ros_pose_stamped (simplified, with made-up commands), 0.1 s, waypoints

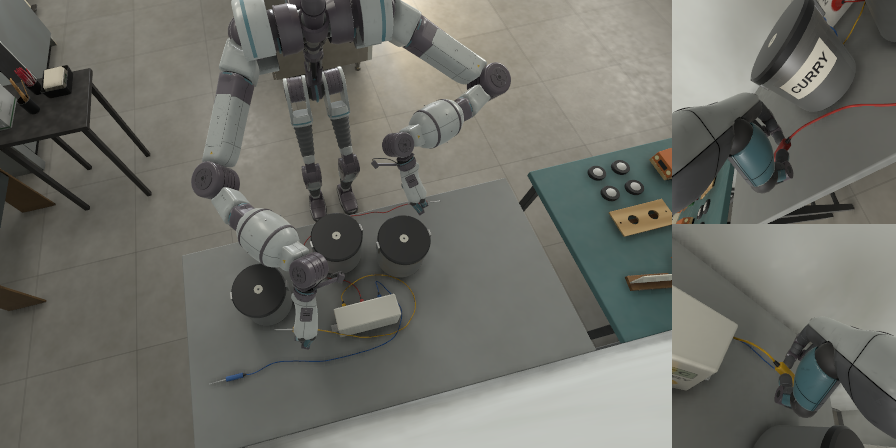R 929 -265 117, -3 -28 -96, 97 -24 4, 2, tips 24 42 133, 27 72 135, 9 55 78. L 584 240 78, 6 35 -94, -100 -3 -8, 1, tips 24 -43 133, 27 -73 135, 9 -55 79. Base. Camera 1167 -157 1305, -43 6 -90, 24 97 -5
right_pose: {position: {x: 0.9292, y: -0.2651, z: 0.1165}, orientation: {x: 0.782, y: 0.608, z: -0.099, w: 0.099}}
right_gripper: {position: 0.0016}
right_thumb: {thumb_x: 0.0239, thumb_y: 0.0419, thumb_z: 0.1328}
right_index: {index_x: 0.0272, index_y: 0.0724, index_z: 0.1347}
right_middle: {middle_x: 0.0088, middle_y: 0.0554, middle_z: 0.0782}
left_pose: {position: {x: 0.5839, y: 0.2399, z: 0.0780}, orientation: {x: -0.711, y: 0.680, z: 0.099, w: 0.149}}
left_gripper: {position: 0.0011}
left_thumb: {thumb_x: 0.0240, thumb_y: -0.0427, thumb_z: 0.1329}
left_index: {index_x: 0.0273, index_y: -0.0730, index_z: 0.1352}
left_middle: {middle_x: 0.0085, middle_y: -0.0554, middle_z: 0.0786}
base: {forward: 0.0000, left: 0.0000, turn_left: 0.000}

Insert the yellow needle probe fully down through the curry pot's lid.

right_pose: {position: {x: 0.9164, y: -0.2182, z: 0.1989}, orientation: {x: 0.796, y: 0.605, z: 0.015, w: 0.013}}
right_gripper: {position: 0.0000}
right_thumb: {thumb_x: 0.0257, thumb_y: 0.0529, thumb_z: 0.1277}
right_index: {index_x: 0.0290, index_y: 0.0623, index_z: 0.1296}
right_middle: {middle_x: 0.0088, middle_y: 0.0555, middle_z: 0.0781}
left_pose: {position: {x: 0.5894, y: 0.2270, z: 0.1131}, orientation: {x: -0.740, y: 0.671, z: -0.022, w: 0.040}}
left_gripper: {position: 0.0000}
left_thumb: {thumb_x: 0.0250, thumb_y: -0.0498, thumb_z: 0.1298}
left_index: {index_x: 0.0275, index_y: -0.0659, index_z: 0.1322}
left_middle: {middle_x: 0.0084, middle_y: -0.0553, middle_z: 0.0786}
base: {forward: 0.0003, left: -0.0001, turn_left: 0.000}
